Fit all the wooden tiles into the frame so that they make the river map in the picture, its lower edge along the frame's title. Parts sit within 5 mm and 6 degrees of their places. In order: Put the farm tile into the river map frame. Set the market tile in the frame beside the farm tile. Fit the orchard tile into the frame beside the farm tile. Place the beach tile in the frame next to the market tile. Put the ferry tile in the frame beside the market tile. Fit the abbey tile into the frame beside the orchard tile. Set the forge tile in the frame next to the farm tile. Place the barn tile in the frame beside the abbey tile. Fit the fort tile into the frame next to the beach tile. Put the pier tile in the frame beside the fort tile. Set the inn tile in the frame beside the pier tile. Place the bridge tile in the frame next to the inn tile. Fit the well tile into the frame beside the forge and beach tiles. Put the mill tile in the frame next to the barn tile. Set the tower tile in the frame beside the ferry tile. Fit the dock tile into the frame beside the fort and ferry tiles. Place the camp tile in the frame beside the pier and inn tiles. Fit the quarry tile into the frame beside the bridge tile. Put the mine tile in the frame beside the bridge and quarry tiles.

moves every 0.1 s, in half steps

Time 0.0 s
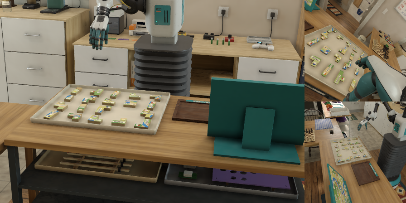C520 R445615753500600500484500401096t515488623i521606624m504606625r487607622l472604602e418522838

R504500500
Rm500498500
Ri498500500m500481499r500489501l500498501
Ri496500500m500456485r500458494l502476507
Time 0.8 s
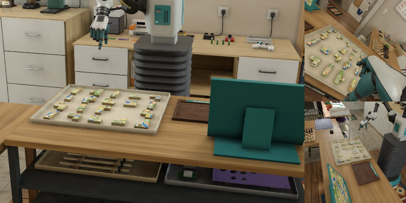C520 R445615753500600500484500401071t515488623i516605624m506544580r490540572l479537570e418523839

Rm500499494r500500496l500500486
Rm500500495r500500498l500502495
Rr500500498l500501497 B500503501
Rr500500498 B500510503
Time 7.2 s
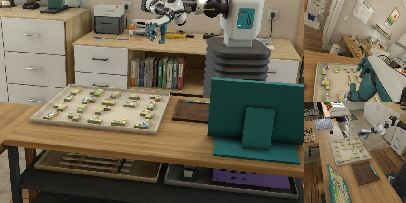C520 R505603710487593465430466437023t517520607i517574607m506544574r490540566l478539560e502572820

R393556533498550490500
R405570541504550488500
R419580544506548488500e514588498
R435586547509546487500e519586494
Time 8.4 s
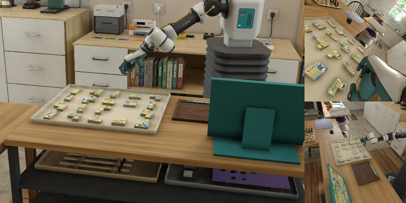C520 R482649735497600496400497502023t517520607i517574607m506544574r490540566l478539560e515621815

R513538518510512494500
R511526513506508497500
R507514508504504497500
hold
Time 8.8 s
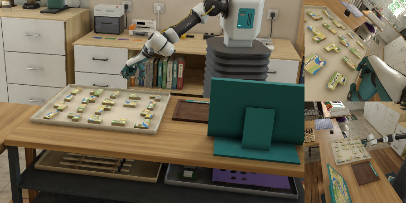C520 R483654737500600500400500507023t517520607i517574607m506544574r490540566l478539560e518625814

R502502501
hold
hold
hold
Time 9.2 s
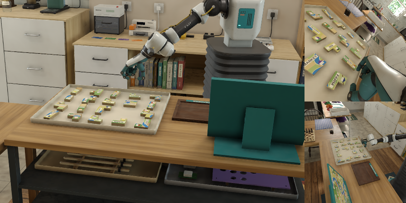C520 R483654737500600500400500507023t517520607i517574607m506544574r490540566l478539560e519626814

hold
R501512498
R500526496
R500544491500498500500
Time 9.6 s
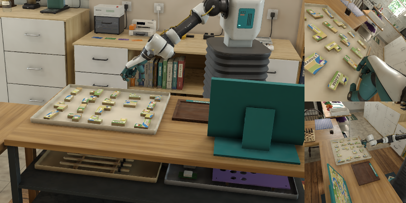C520 R483657736500600500400500507023t517520607i517574607m506544574r490540566l478539560e520627813

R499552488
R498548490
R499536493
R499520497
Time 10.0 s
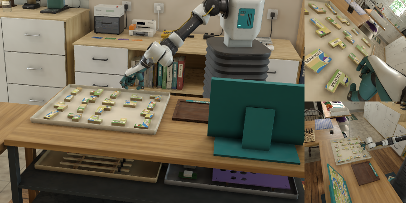C520 R483666734500600500400500506023t517520607i517574607m506544574r490540566l478539560e525632811

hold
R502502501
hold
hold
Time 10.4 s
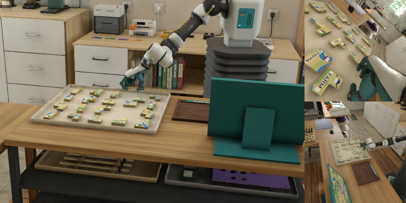C520 R483667734500600500400500506023t517520607i517574607m506544574r490540566l478539560e526633811

R507500490499502502500
R514500478499504502500
R525500461500508500500
R528500454500510500500
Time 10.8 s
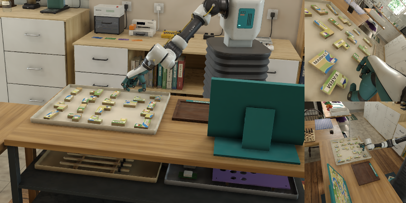C520 R486666729500600500401500510023t517520607i517574607m506544574r490540566l478539560e531635805

R528502458500508500500
R521502473500506500500
R511500488
hold
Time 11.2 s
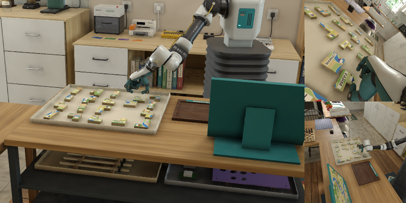C520 R489666723500600500401500514023t517520607i517574607m506544574r490540566l478539560e538636796

hold
R502510501499500502500
R499520502
R501530503
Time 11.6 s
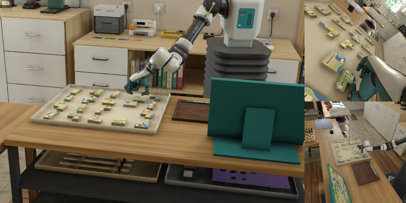C520 R489669724499600500401500514023t517520607i517574607m506544574r490540566l478539560e539637796

R502528501
R502522501
R502514501
hold
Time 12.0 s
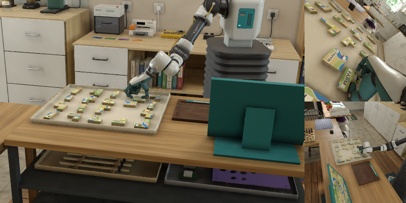C520 R489673723499600500401500514023t517520607i517574607m506544574r490540566l478539560e540638796

hold
hold
Rt501512500i501489501
hold
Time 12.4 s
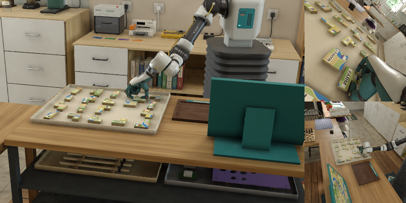C520 R489673723499600500401500514015t517526607i517568608m506544574r490540566l478539560e540638796

Ri501489500
Rt500500499i500498498
Rt500499497i501495496m500500498r500500498l500500498
Rt500504496i502491494m500500497r500500497l501500497
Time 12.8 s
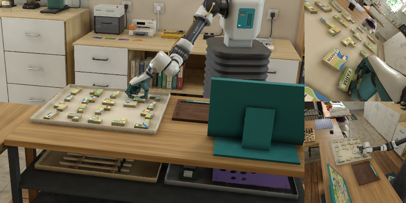C520 R489673724499600500401500514013t517526606i518565607m506543573r490540565l478539559e540638796

Rt501506497i502491496m500500497r500500497
Rt501508498i502490497m500500497r500500497l501501497
Rt500509497m500500497r500500497
Ri501489496m500500497r500500497l500500498
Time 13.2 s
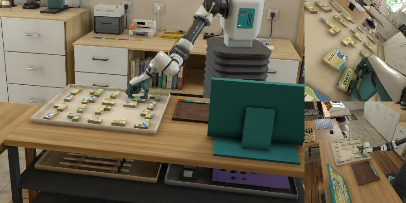C520 R489673724499600500401500514012t518527607i518565608m506544569r490540561l479540555e540638796

Rm500500497r500500497l500500498
R502498501
R502488501m500500497r500501497l500501498
R502476501
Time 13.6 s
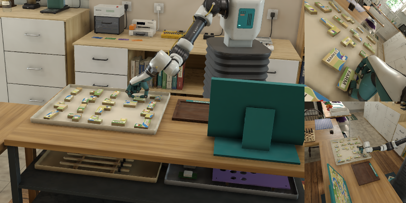C520 R489672724499600500401500514012t518527607i517565608m506544566r490541558l478541553e540638796

R508462497500494500500m500500497l500501498
R519452494500484500500
R540456487500468500500m500501498r500501499
R562466480500450500500
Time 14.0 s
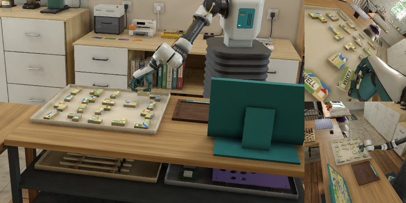C520 R494663721499600500400499498012t518527607i517565608m506544563r490541557l478541551e538637797

R575482476500440500500
R579492473500434500500r499501499
R580500472501434498500
R580502472501432498500
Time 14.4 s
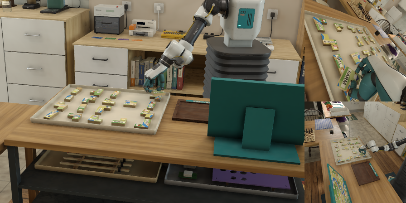C520 R510661716500600500411500454013t518527607i517565608m506545563r490542556l478541551e541641802

R580502472498434499500
R582502472498434499500
R580500472498434499500
R580500472498432499500
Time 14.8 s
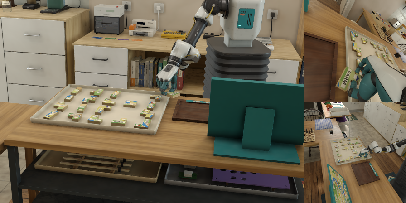C520 R526661709500600500442500419013t518527607i517565608m506545563r490542556l478541551e544645804

R579500473500434500500
R579500473501434498500
R580500472501434498500
R580500472498434499500
